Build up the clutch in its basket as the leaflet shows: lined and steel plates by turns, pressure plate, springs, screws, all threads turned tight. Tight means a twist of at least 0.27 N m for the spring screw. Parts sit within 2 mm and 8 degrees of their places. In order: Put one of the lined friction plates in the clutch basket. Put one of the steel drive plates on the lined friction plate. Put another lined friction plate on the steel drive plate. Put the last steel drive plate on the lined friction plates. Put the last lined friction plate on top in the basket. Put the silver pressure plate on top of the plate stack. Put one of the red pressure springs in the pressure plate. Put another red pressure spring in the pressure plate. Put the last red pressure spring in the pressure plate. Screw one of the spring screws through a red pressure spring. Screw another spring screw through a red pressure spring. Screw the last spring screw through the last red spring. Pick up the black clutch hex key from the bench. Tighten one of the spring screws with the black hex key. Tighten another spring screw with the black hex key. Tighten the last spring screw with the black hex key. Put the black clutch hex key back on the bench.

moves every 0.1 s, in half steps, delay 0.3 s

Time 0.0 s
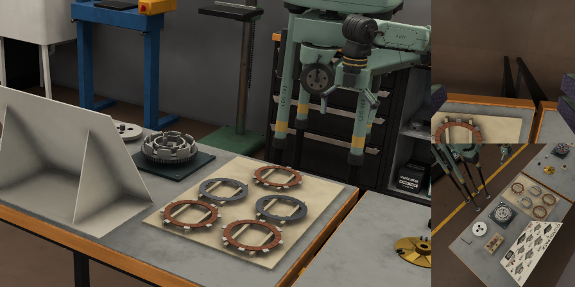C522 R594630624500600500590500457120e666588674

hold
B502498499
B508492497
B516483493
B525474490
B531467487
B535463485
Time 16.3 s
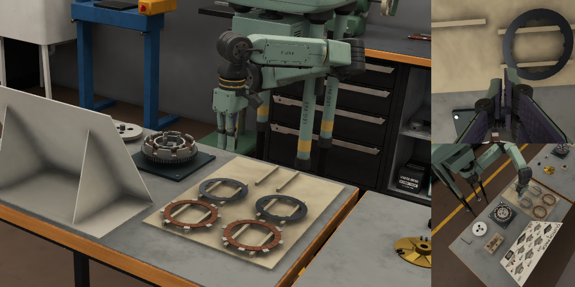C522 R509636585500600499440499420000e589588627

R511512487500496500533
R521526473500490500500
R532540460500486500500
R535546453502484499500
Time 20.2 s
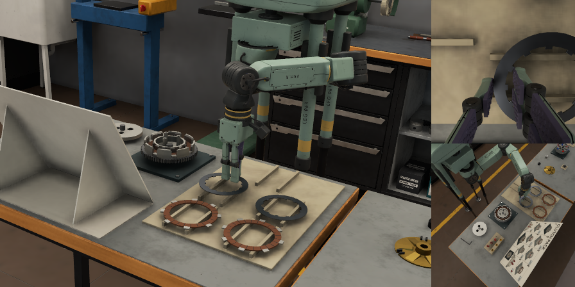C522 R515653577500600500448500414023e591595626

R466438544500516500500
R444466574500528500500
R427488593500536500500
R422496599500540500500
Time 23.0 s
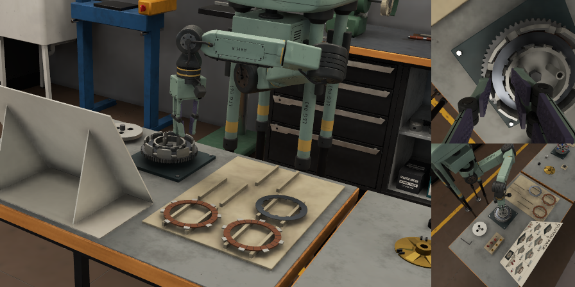C522 R483641619498600498411497454029e574591616

R519482393502476499500
R521494380502474499500
R523500379499474498500e493512492
R523500379497474499500
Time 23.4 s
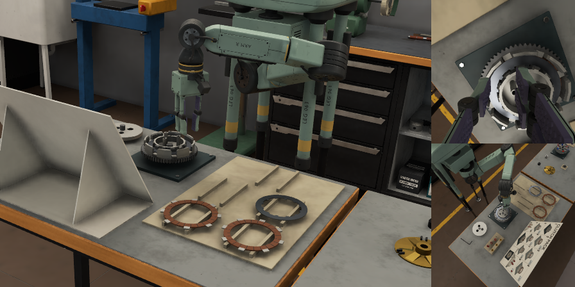C522 R486635604500600500417500444030e574589617

R523502379497474499500
R523500379497474499500
R522500382497474499500
R520502383498474501500
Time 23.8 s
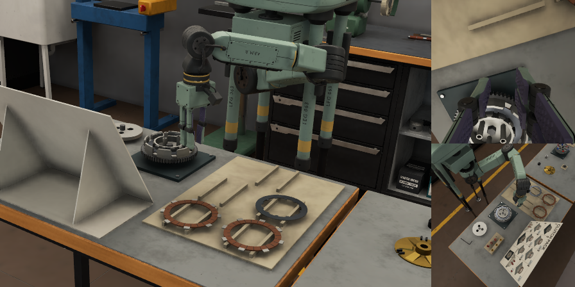C522 R490635583500600501427501431030e573591616

R520510390498476501500
R516520411497482499500
R511532437496486498500
R506542464497492499500
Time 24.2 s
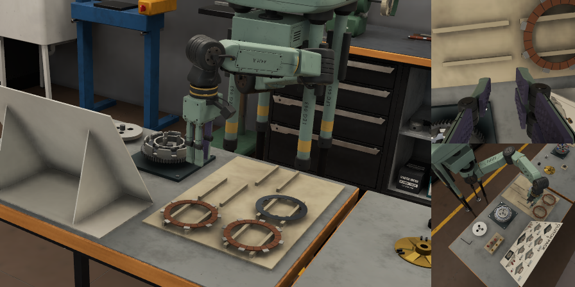C522 R494635558500600502441501419030e566592612

R501546483
R500542493
R499528498
R500510500
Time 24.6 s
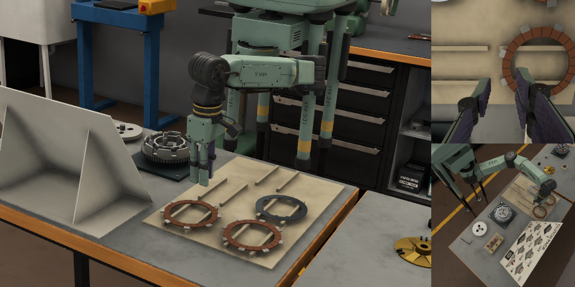C522 R496643547500600501448501414030e560596609

hold
hold
R501514497
R500528493
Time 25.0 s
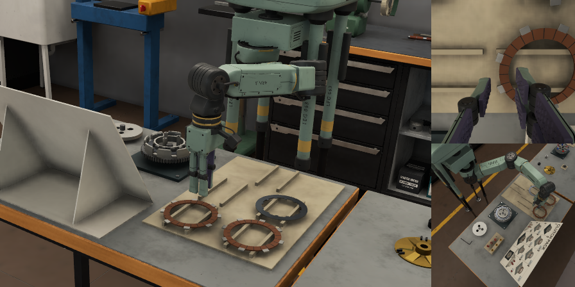C522 R496647547500600500448500414030e561598608

R502538492
R500534496
R502530499
R500524500
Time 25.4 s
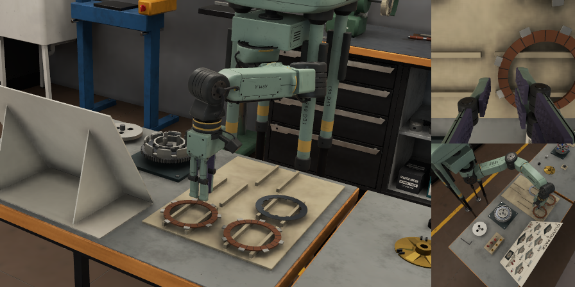C522 R497652545500600500448500415030e561601608

R500516500
hold
hold
R500498500498500501470
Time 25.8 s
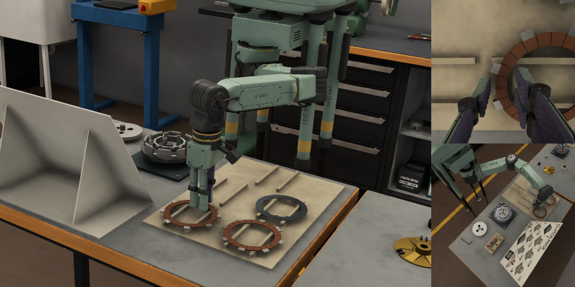C522 R497657545500600500448500414030e562603607

hold
hold
hold
hold
